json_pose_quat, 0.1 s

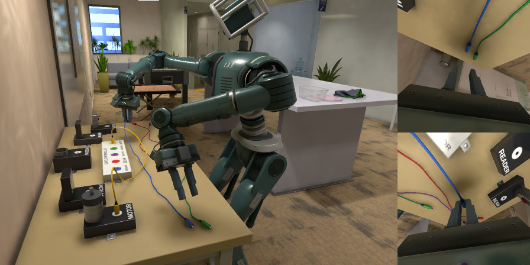R 504 -212 103, -4 -33 -94, 89 -44 12, 12. L 423 484 91, -13 60 -79, -96 -28 -5, 27. Base. Camera 606 1064 460, -32 -89 -32, -94 33 2
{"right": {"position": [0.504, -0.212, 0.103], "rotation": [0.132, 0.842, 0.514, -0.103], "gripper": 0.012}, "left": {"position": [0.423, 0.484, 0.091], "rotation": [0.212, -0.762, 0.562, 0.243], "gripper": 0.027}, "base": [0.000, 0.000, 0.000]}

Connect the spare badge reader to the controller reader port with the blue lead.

{"right": {"gripper": 0.000}, "left": {"position": [0.421, 0.487, 0.074], "rotation": [0.229, -0.740, 0.568, 0.279]}}
